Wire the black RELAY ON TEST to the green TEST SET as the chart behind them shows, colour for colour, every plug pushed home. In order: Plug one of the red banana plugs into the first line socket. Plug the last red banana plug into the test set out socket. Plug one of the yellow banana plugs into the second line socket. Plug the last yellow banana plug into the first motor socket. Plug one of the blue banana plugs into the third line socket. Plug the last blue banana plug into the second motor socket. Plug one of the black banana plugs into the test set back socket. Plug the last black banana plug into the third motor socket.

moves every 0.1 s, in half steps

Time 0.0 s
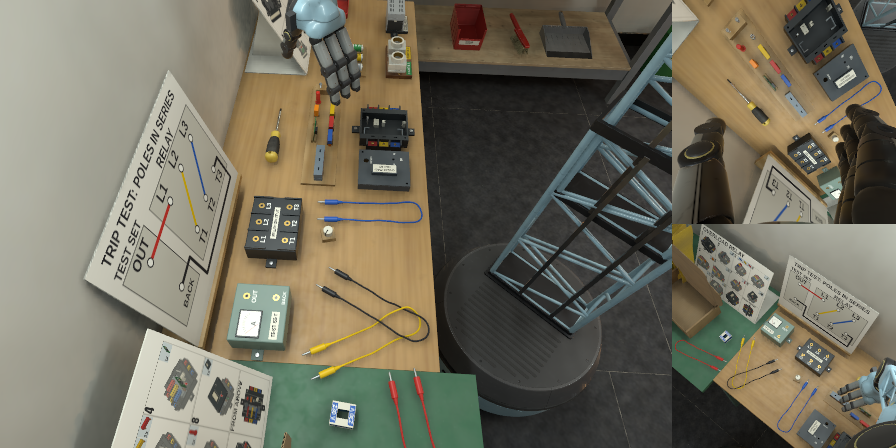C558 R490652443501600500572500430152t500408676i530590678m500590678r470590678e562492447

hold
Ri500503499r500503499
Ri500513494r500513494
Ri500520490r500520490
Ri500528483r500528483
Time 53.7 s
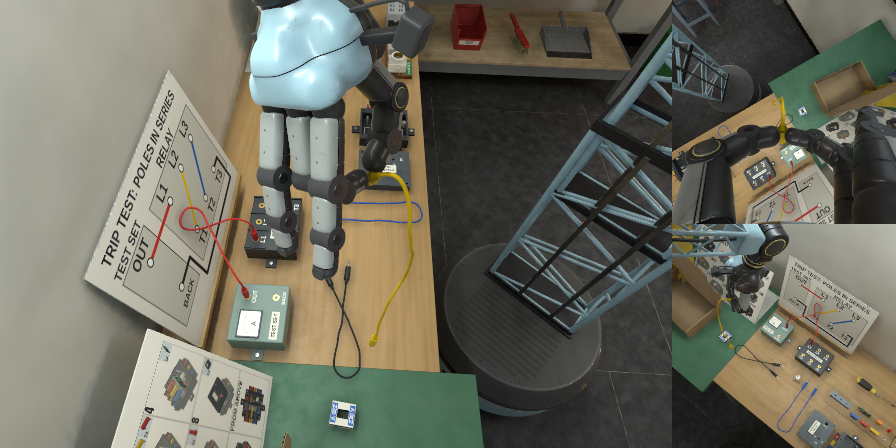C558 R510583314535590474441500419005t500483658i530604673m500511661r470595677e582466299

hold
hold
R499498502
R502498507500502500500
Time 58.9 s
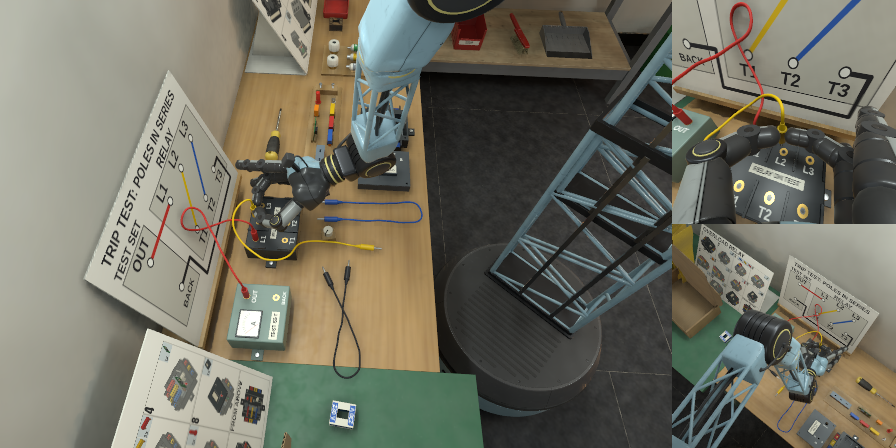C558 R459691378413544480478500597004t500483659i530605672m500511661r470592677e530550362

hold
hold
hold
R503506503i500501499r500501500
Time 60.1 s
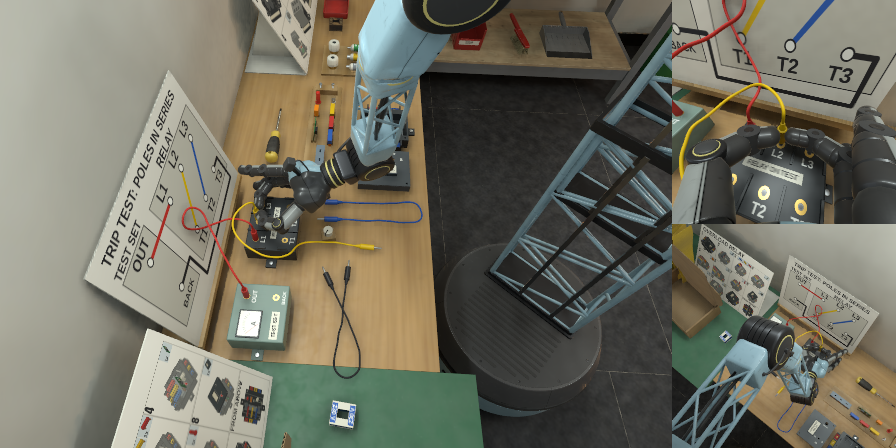C558 R459697380413545480478501597005t500483659i530603674m500511661r470594676e531555364

R500516500
Rt500511493m500483489
Rt500512492m500481487
Rt500514491m500479485
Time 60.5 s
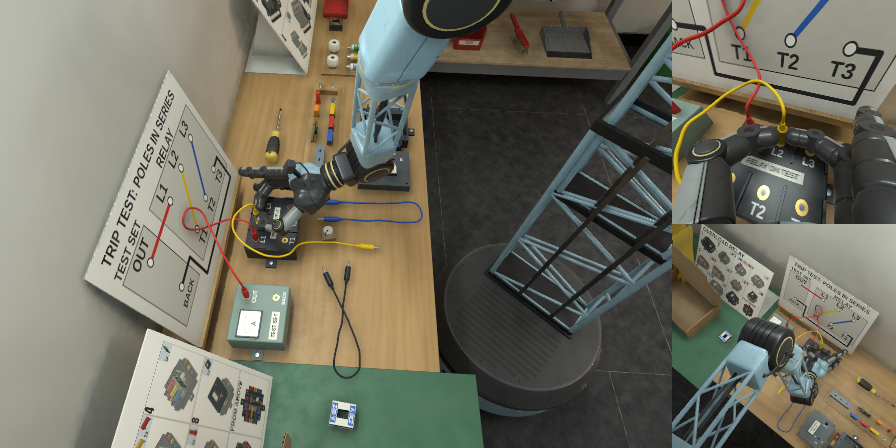C558 R459698380413545480478501597005t500483659i530603674m500511661r470595676e531556364

Rt500515490m500477483
Rt500517489m500474481
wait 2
Rt500509495i500503498m500486492
R500500500t500500499i500501500m500499500
Rt500499500m500501500
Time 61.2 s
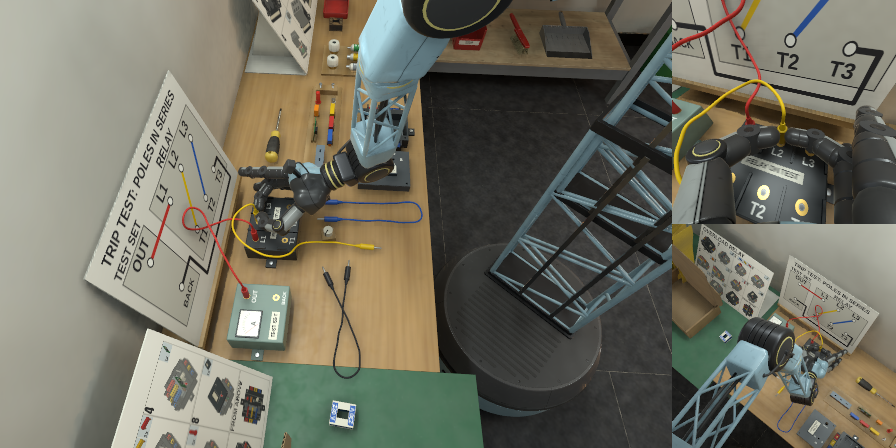C558 R459698380413545480478501597005t500483659i530602674m500511661r470595676e531556364

hold
Rt500498500m500502500
R500498500m500502500r500502499
R500494500t500497500i500501500m500504500r500504498
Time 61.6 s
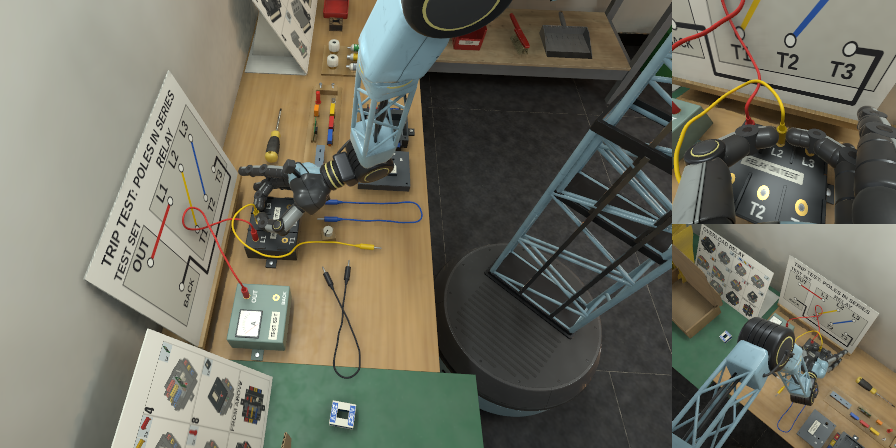C558 R459698380413545480478501597008t500481658i530603673m500513661r470596676e531556364

R499488497
R497484497t500499500i500506496m500503500r500508496
R493486496t500501500i500508495r500516491
R491490495t500502499i500516489m500501499r500516490
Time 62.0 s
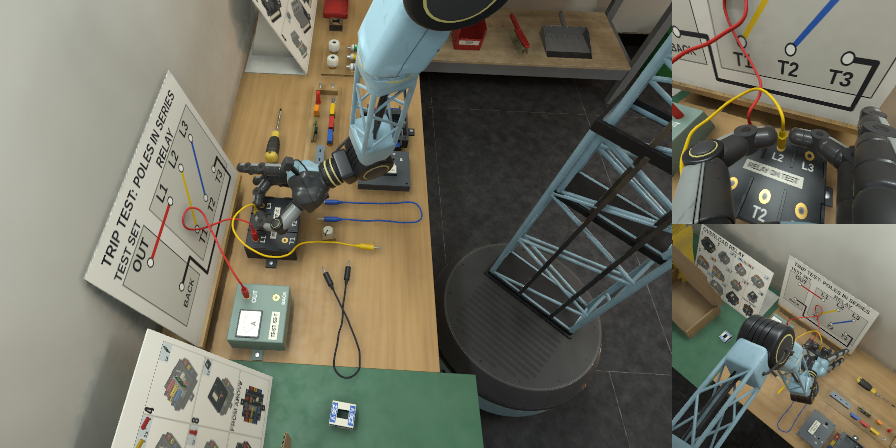C558 R458696379413545480478501597013t500480658i530608670m500516661r470608670e531554364

R491496495i500512492m500500499r500516489
R495498496t500502500i500507494r500512490
Ri500507494r500509493
Rt500501500i500508493
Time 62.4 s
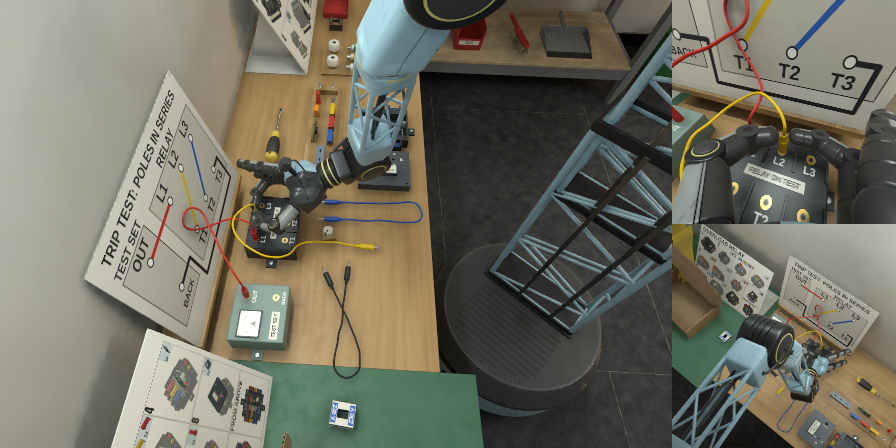C558 R457695379413545480478501597011t500482658i530617664m500516660r470623658e530553364

Ri500510491r500503498
Rt500502500i500506494m500498500
Rt500500499m500499500
Rt500504498i500502498m500494497r500499500
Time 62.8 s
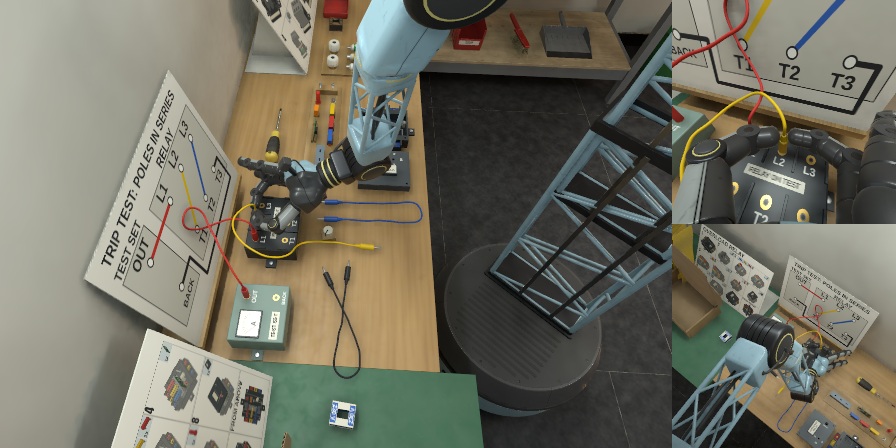C558 R457695379413545480478501597008t500483658i530620661m500515660r470623659e530553364

Rt500501500i500505496m500499500r500502498
Rt500501500m500498499r500502498
R500500500t500505498i500502498m500492497r500501499
Rt500509495i500496503m500486492r500496503
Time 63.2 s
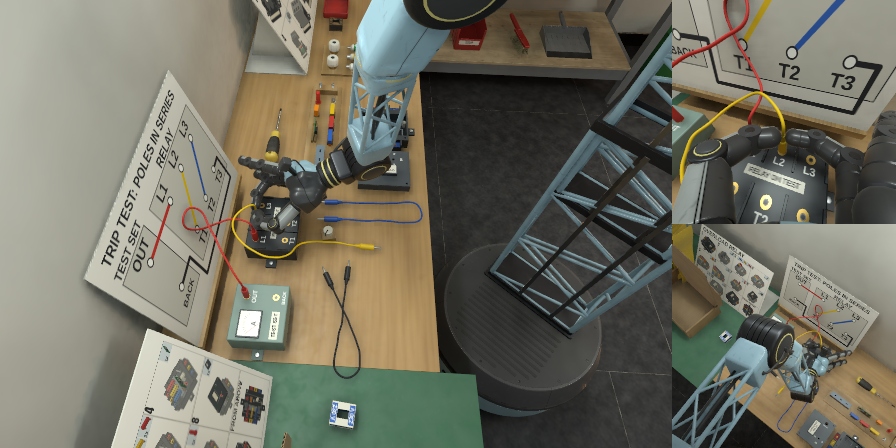C558 R457695379413545480478501597003t500485657i530621661m500511659r470620661e530553364

R500502500i500492507m500487493r500493506
Rt500507496i500492506m500489494r500493505
R502508501t500506497i500494504m500490495r500495504
R502512501t500505498m500492496r500496503
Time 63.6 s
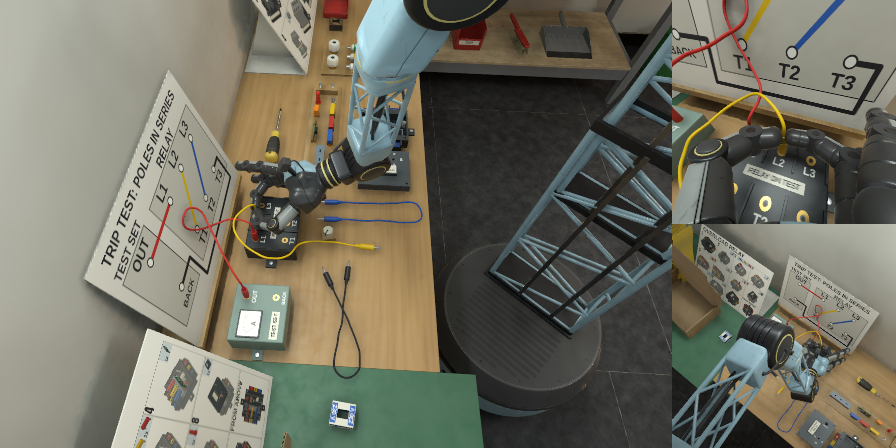C558 R457696379413545480478501597001t500486657i530610669m500511659r470611668e531554364

R502516501t500504499i500495503m500493497r500494504
R502518501t500503499i500494504m500495498r500497502
R504520501i500494504m500496498
R504522499t500502500m500496499r500499500
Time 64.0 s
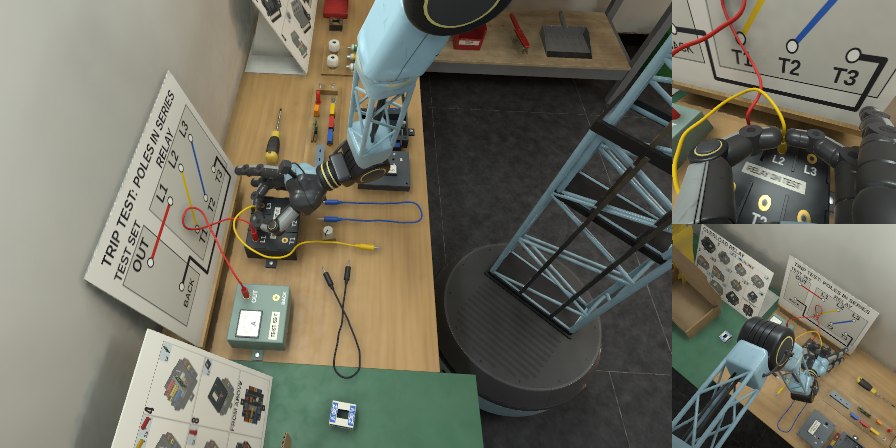C558 R457698379413545480478501597002t500486657i530604673m500511659r470607671e531555364

Ri500500499r500500499
Ri500502498m500496499r500499500
R502514501i500501499r500496502
Ri500497502r500494503
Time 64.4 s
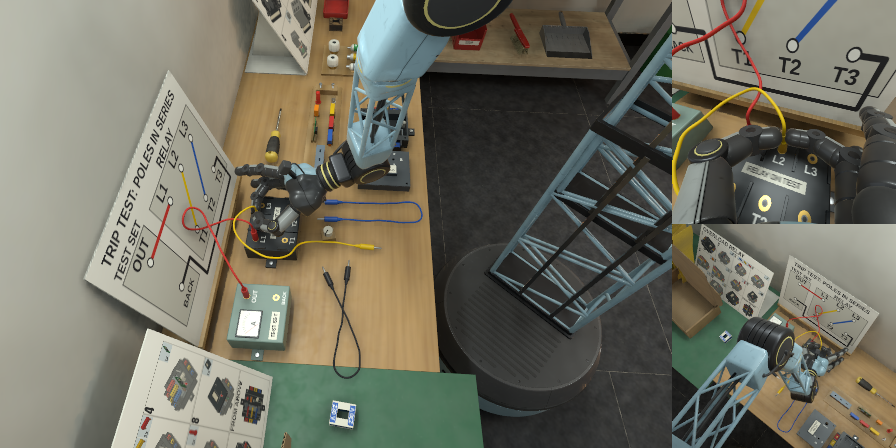C558 R457698379413545480478501597002t500486657i530605672m500511659r470604672e531556364

hold
hold
R502510501t500501500i500501499m500497499r500501500
R502506501t500497500i500511493m500503500r500511494e502506494
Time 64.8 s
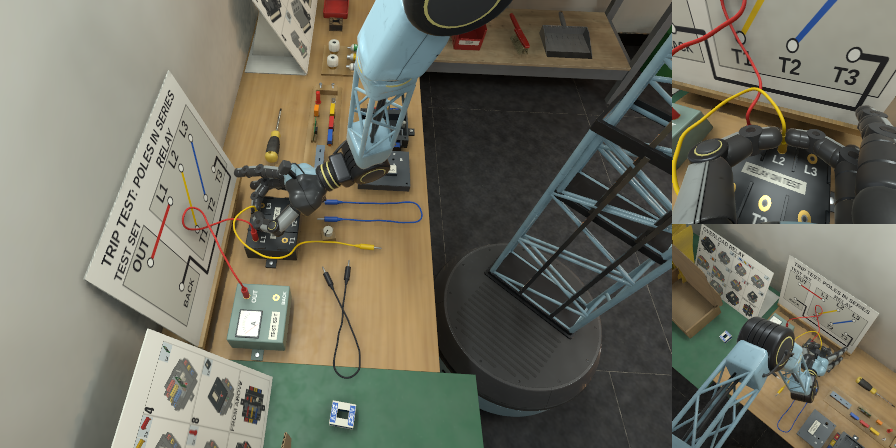C558 R457698379413545480478501597002t500485657i530602673m500511659r470602673e531556364

R500504500t500492501i500515490m500509501r500516490
R501502498t500491501i500516489m500510501r500516489
R498498499t500492501i500515489m500510501r500514490
Rm500504501r500510492
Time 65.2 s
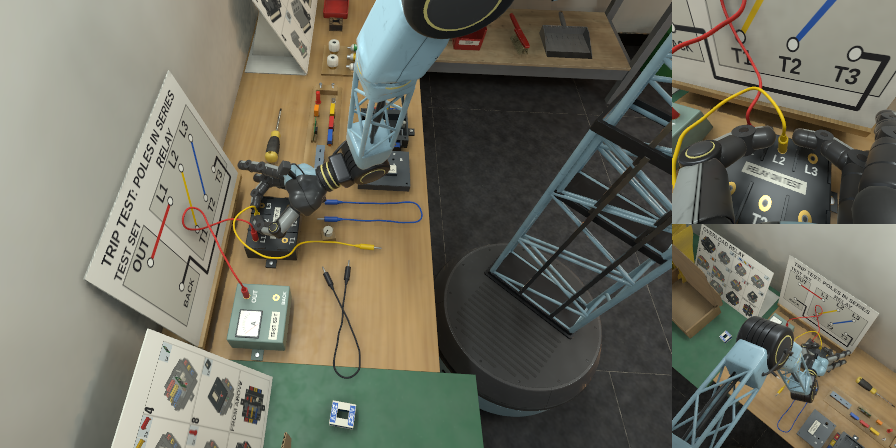C558 R457698379413545480478501597021t500477658i530621660m500522660r470621660e531556363

R500498500t500498500i500506495
hold
hold
hold
R520490503
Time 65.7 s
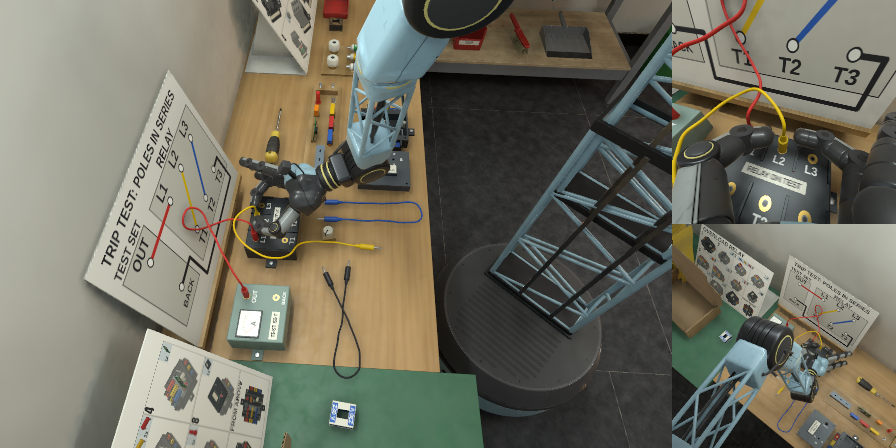C558 R457698379413545480478501597023t500475658i530625657m500522660r470625657e531556363

R540480505
R557472500
R563466490
R568456481501502496500e498448468
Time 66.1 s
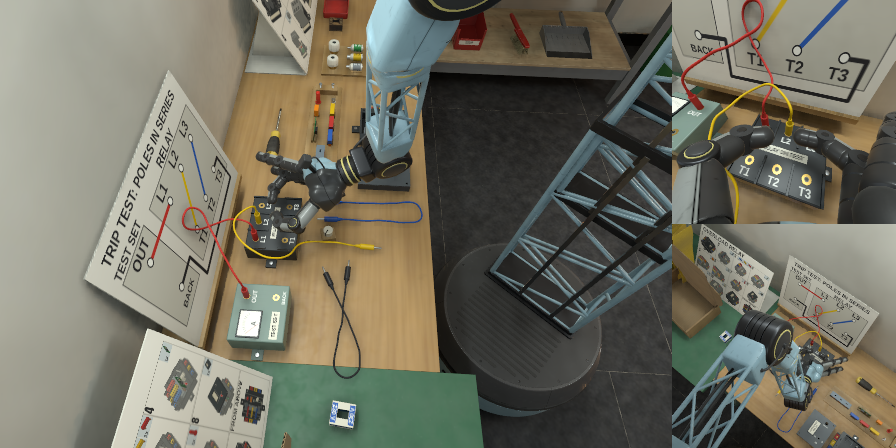C558 R469692378413546480478501598023t500476658i530625657m500522660r470625657e530550362

R567446478506504489500e500424449
R554436483511506479500e505400430
R539432490515508469500e514378429
R527430494519510464500e521364437
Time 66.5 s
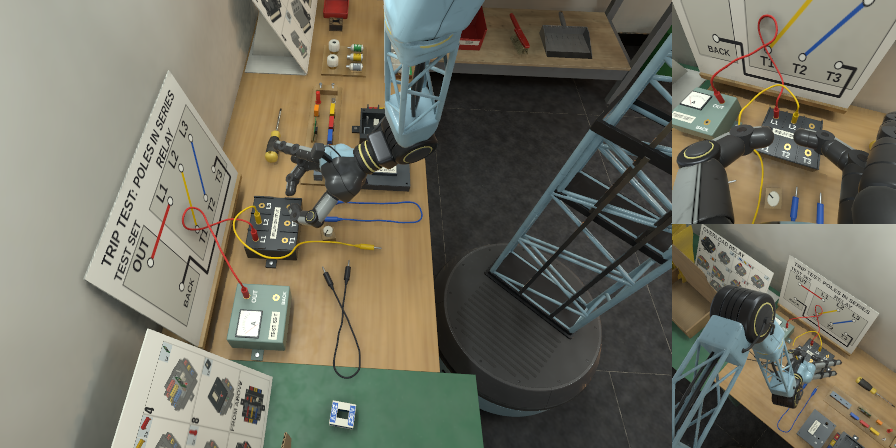C558 R479679375421560488483496598023t500475658i530625657m500522660r470625657e531530350

R532448500520510458500e527372446
R534458499522508453500e531382451
R536470500524506449500e532396460
R540480501524504449500e529410476
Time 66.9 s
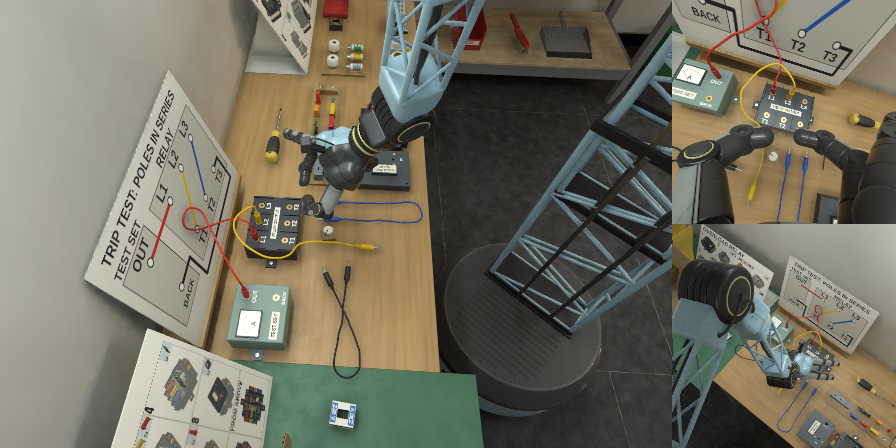C558 R487672375443582503485486598023t500476658i530625657m500522660r470625657e537507340

R544484502522504446500e525426489
R546488501520504446500e517438506
R546492501521504446500e507452530
R547496503519502445500
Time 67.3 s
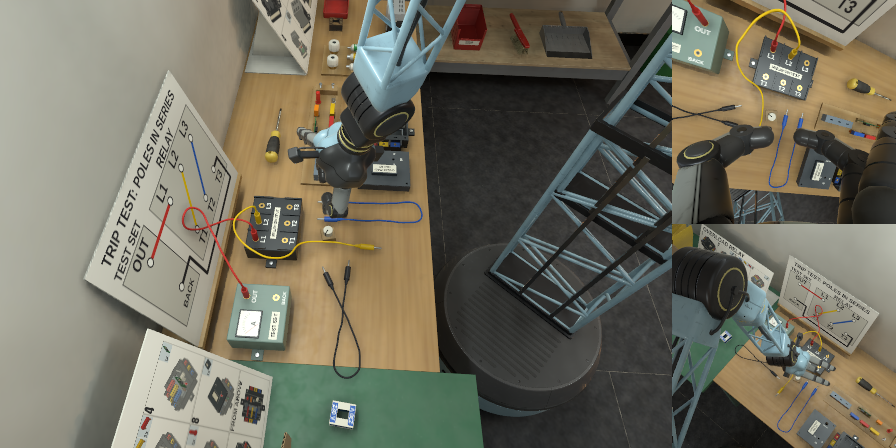C558 R498670376476596516481479596023t500475658i530625657m500522660r470625657e540495341

R547500503515502444500
R547506505513504443500
R545510505510504444500e478530558
R546524503507504441500e472556552
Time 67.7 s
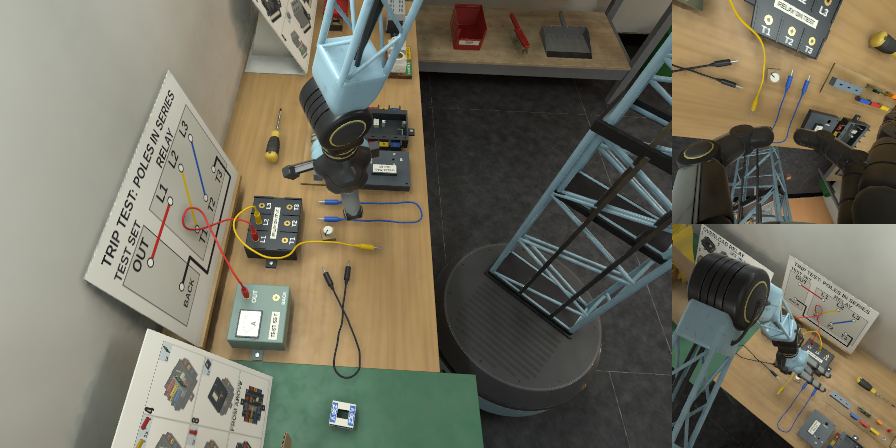C558 R509672377513596524475479595023t500476658i530625657m500522660r470625657e538495352

R548540501503504440500e466586550
R541556503503504448500e467604542
R528568503502500463500
R516568501500498475500
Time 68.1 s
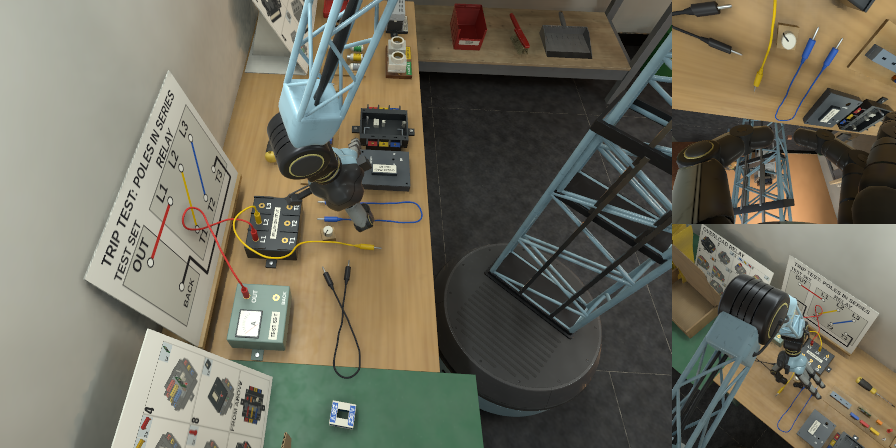C558 R516683377542587526471486595023t500476658i530625657m500522660r470625657e532514359

R511558499499500483500
R506538502501500492500
R502518501
R500504500500500500500
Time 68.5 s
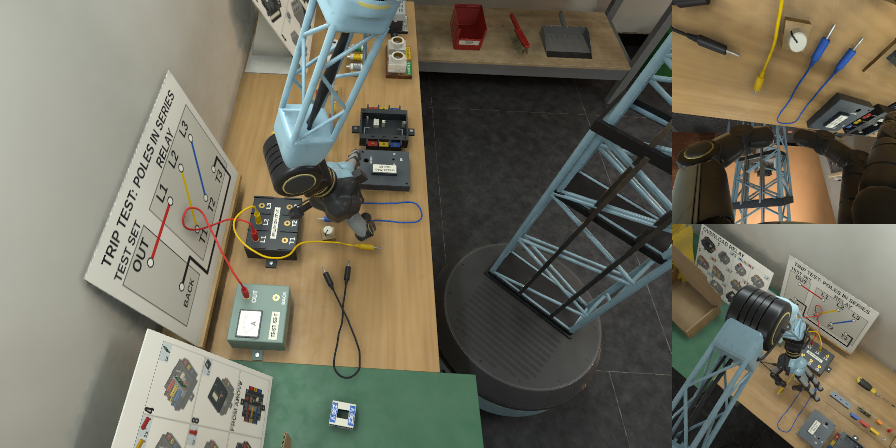C558 R518690377547584526470488595023t500476658i530625657m500522660r470625657e530525360

hold
hold
hold
hold
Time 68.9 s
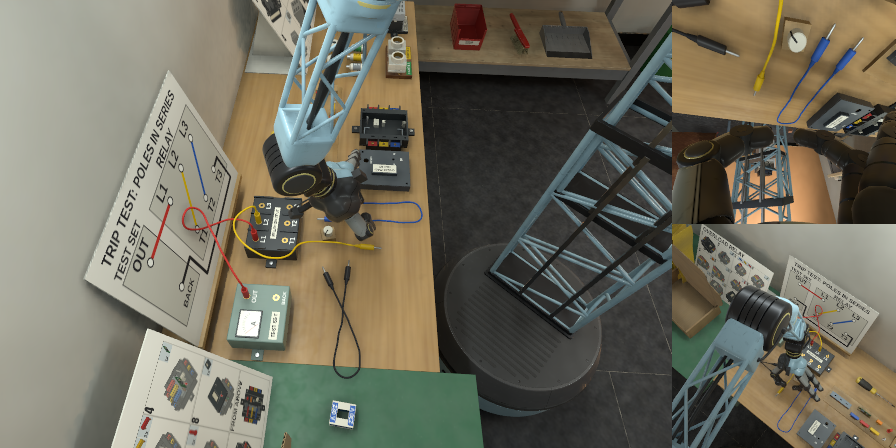C558 R517690377547584526470488595023t500476658i530625657m500522660r470625657e530525360

R503508492500510500500
R503518486499520502500
R502530482499530502500
R501534477499536504500
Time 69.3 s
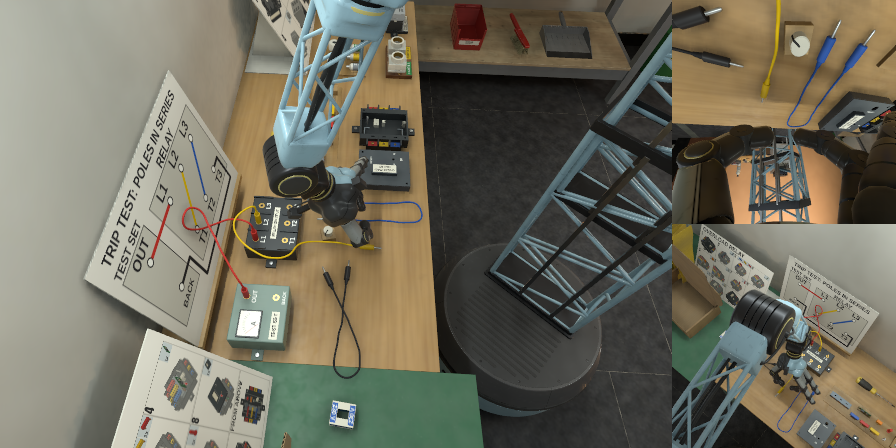C558 R518694374550585518485488598023t500476658i530625657m500522660r470625657e530529362

R504536476499536504500
R503530478499534504500
R501524484499526502500
R502518488499518502500
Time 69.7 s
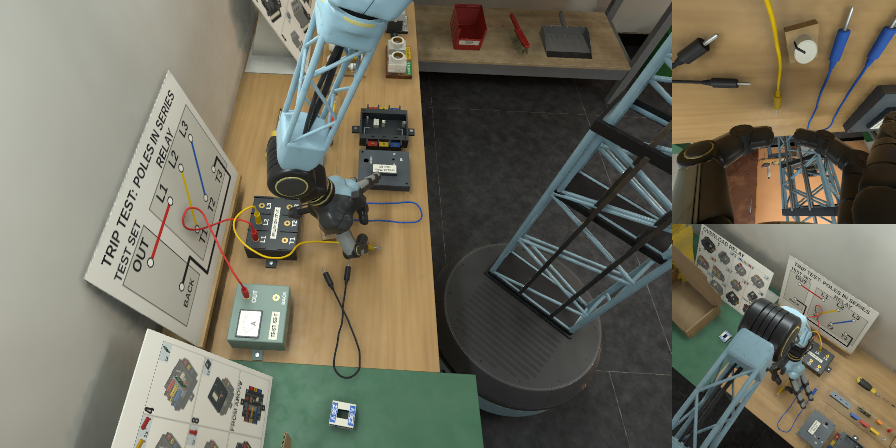C558 R518700370551585507507487599023t500476658i530625657m500522660r470625657e529535366

R500508494499510502500
R499502497
hold
hold
hold
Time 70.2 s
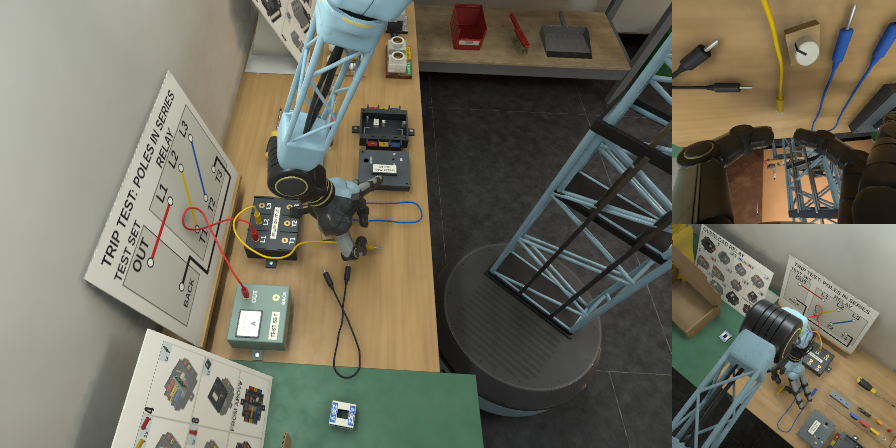C558 R518701369551586506510488599023t500476658i530625657m500522660r470625657e529536367

hold
hold
R501526498
R501552498e502550507
R504562499
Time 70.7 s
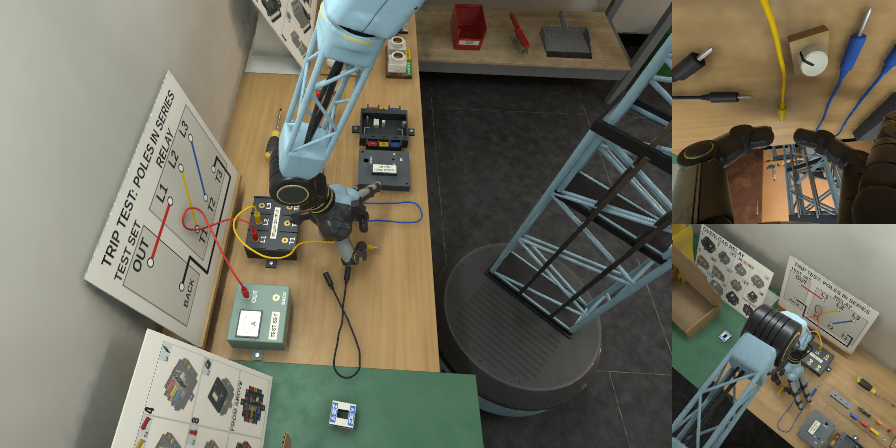C558 R518708369551586506510488599023t500476658i530625657m500522660r470625657e529541367

R500550500
R501540498
R501530498
R500518500
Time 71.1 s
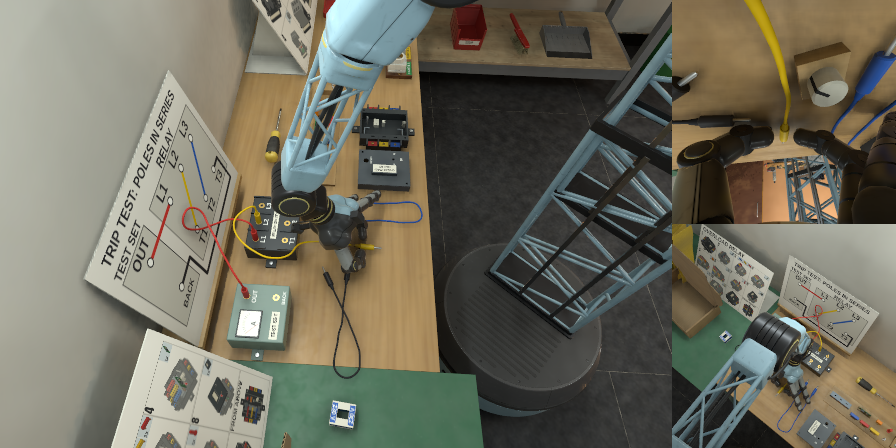C558 R519715369551586506510488599023t500476657i530625657m500522660r470625657e530550368

hold
Rt500500501
hold
Rt500502501m500498500
R502500501t500505501m500494500
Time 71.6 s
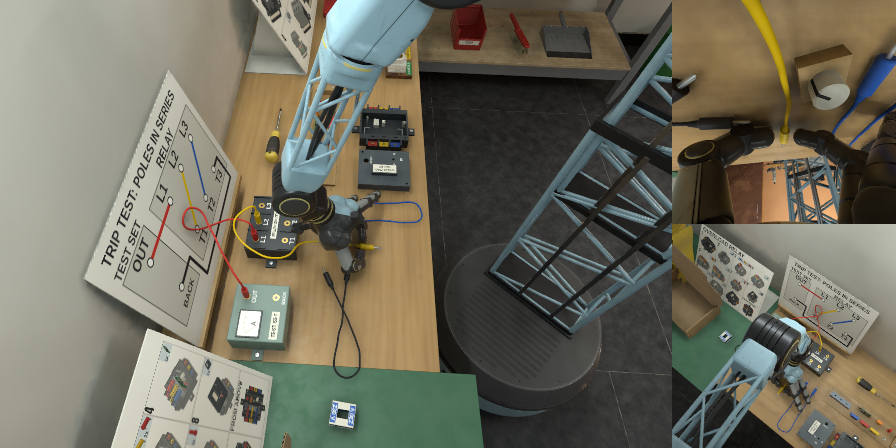C558 R518715369551586505510488599022t500476657i530625657m500522660r470625657e530550368

hold
Rt500504500m500494499
R502500501t500503500m500494499
Rt500503500m500495500
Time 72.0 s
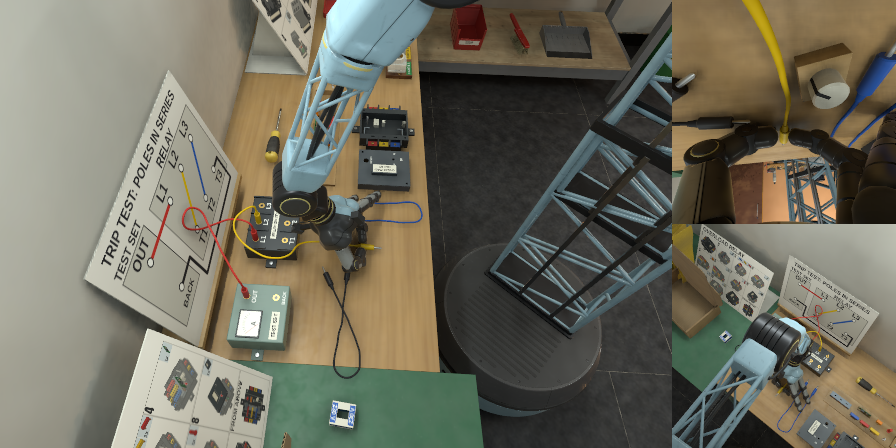C558 R519715369551586505510488599010t500481658i530625657m500515660r470625657e530550368

Rt500503500m500495500
Rt500504500m500495500
Rt500500499m500499499
Rt500501499i500498501m500496498r500499501
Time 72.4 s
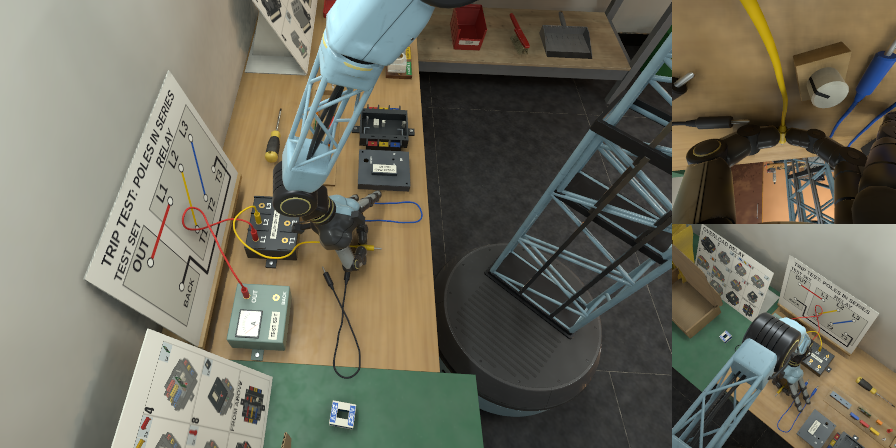C558 R519715369551586506510488599005t500483658i530625657m500512661r470625657e530550368

Rt500502498i500495504m500494496r500495504
R500498500t500504498i500493506m500493497r500493506
R500488500i500492506m500493496
R498472499499500502500t500505498i500492506m500492496r500494504
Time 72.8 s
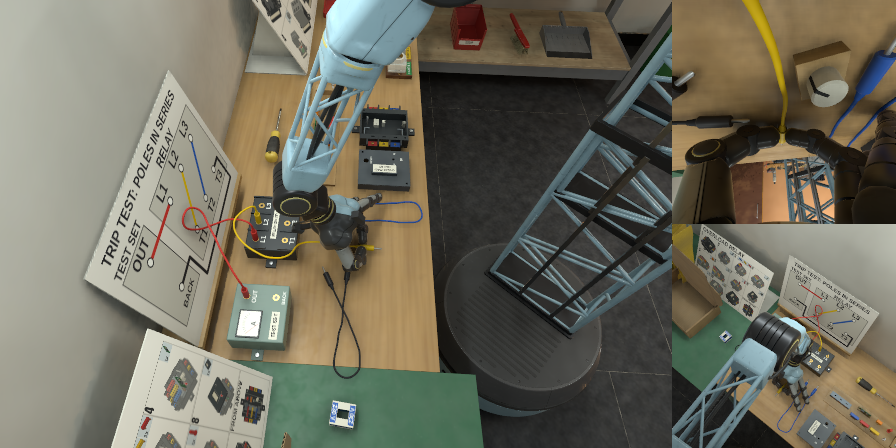C558 R519715369551586506510488599005t500483658i530619662m500511660r470619662e530549368

R494450500497504508500i500493505m500491495r500495504
R489432501496510513500t500506497i500492505m500490495r500494504
R482416502495518521500i500492505r500492505
R480410502495520528500t500507496i500492505m500489494r500494504e504374544
